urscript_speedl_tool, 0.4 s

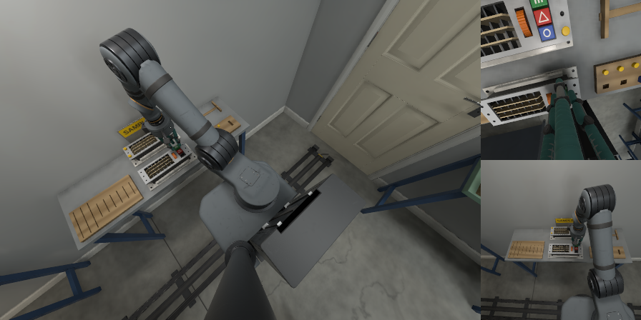R -342 723 424, 0 100 -1, 33 1 94, 31. Base. Camera 799, 0 91 42, 100 0 0

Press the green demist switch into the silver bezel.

speedl(in_tool([0.001, 0.000, 0.013, 0.00, 0.00, 0.00]), a=5)
rq_move(255)
set_base([0.000, 0.000, 0.000])
